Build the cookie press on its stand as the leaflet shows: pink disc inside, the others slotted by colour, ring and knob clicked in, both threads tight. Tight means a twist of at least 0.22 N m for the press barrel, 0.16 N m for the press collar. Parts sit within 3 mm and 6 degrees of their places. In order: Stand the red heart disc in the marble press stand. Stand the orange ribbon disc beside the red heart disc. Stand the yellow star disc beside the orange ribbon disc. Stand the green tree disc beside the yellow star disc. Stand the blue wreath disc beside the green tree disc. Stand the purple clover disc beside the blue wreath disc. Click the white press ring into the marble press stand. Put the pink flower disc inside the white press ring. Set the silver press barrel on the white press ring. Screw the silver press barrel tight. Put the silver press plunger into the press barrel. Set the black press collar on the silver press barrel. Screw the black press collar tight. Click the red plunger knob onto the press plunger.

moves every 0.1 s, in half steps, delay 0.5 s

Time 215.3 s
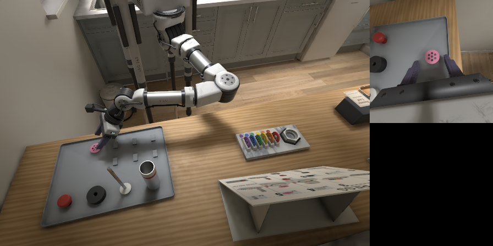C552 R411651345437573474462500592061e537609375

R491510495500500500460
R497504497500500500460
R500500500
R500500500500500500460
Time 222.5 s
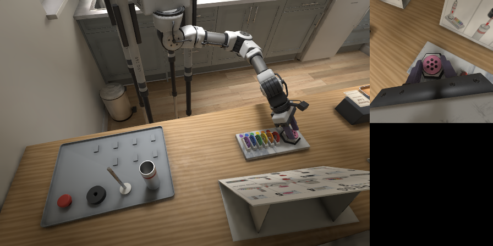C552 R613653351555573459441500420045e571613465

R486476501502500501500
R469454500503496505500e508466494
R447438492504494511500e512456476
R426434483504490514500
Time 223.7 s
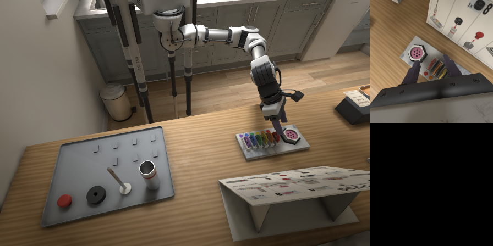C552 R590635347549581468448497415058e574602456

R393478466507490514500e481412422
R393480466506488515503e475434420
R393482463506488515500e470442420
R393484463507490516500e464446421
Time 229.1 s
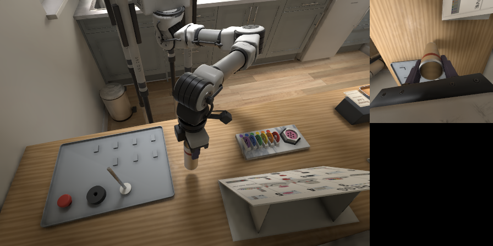C552 R508621317500600499537499407048e554574392

R607486534500464500500
R608488535500464500500
R610488534500464500500
R610492534501464498500
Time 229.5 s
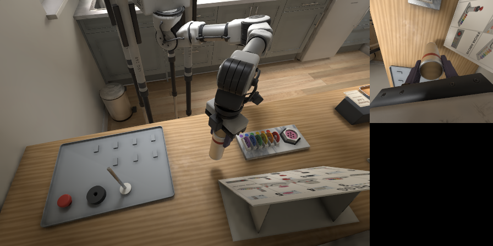C552 R530617324500600500559500419048e562572406

R607492534501464498500
R607496534500464500500
R608498535500464500500
R610502534500464500500e506506524
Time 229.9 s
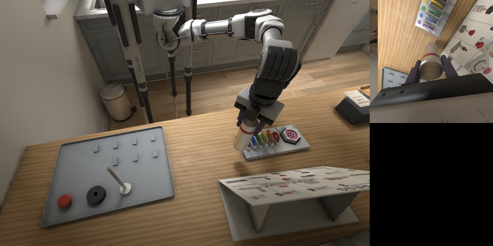C552 R552614331499600500578500437048e568572418

R608506533500464497500e506510518
R607514534500464497500
R603522533500464500500
R591532528500466500500
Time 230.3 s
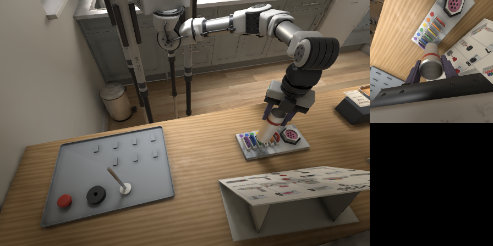C552 R575613338499600500591501460048e570571427

R572540523500470500500
R548536514501478498500
R529528509501486498500
R513514503498492499500
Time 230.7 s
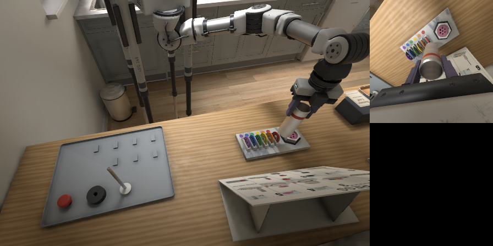C552 R597615345500600500599500485048e571573431

hold
R500498500500500500500
hold
hold
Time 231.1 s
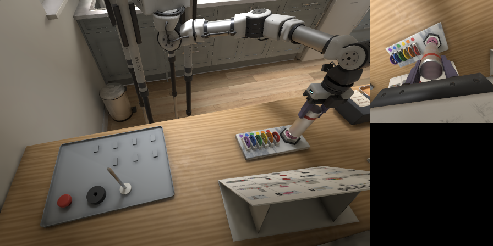C552 R611623350500600500600500504048e572576431

R498514509
R497526519
R499532517
R501526506
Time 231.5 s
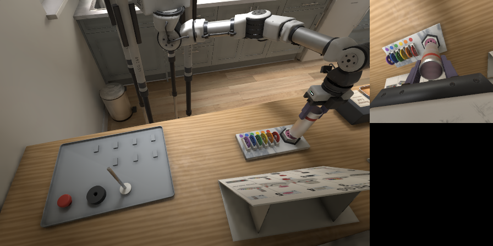C552 R612624350500600500600500506048e572577431

R500516500
hold
hold
R500502500500528500500
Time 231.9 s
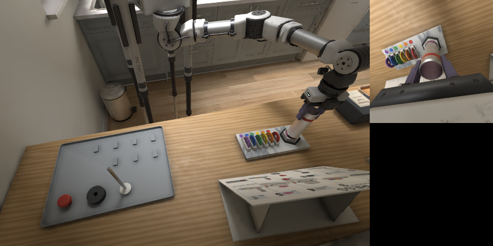C552 R611627352500600500600500506048e573578433

R500502500500560500500
R500502500499588502500
R500502500500606503500
R498502499500614500500
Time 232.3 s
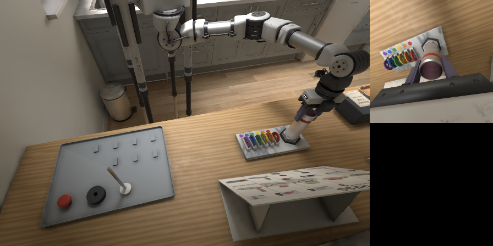C552 R612630353500600500600500506048e573580434

R498502499500616500500
R498502499500616503500
R498502499500616503500
R498502499499616502500
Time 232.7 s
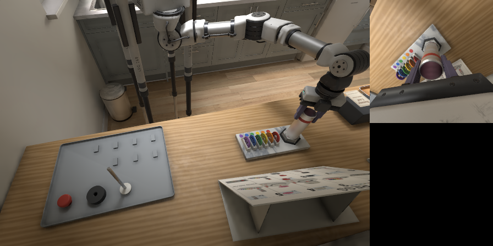C552 R612630353500600500592500461048e573580434

R498502499500616500500
R498502499500614500500
R498502499499614502500
R500502500499616502500
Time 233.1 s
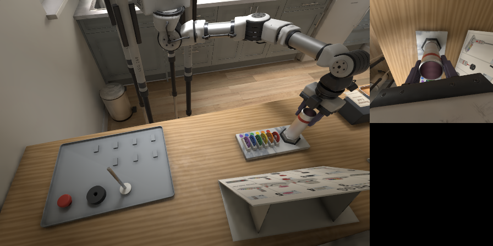C552 R612630352500600500534500406048e573581434

R500502500499616502500
R498502499500616500500
R498502499500616500500
R500502500499616502500
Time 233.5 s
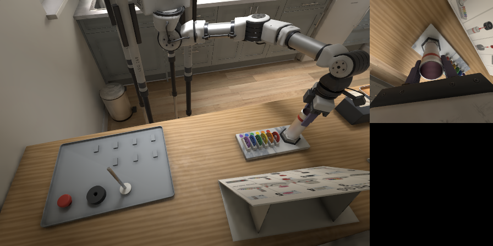C552 R611630352500600500454500411048e573582434

R500502500500616503500
R500502500499616502500
R497502500499616502500e502512501
R499502502499614502500
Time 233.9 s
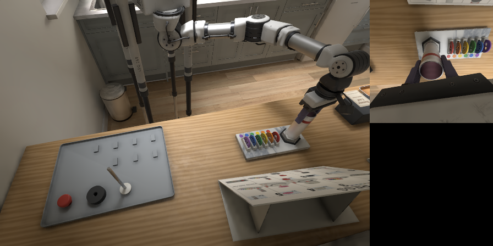C552 R611630352500600500404501473048e573582434

R500502500502614501500
R500502500502616501500
R500502500500616500500
R500502500499616502500
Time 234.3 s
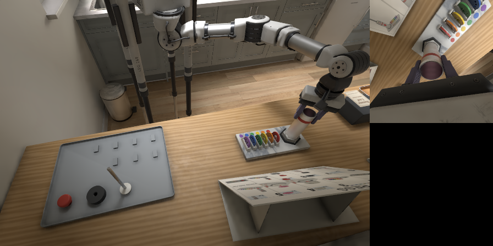C552 R611630353500600500415500553048e573583434

R500502500502612501500
R500502500500598500500
R500504500500578500513
R500504500500546500500
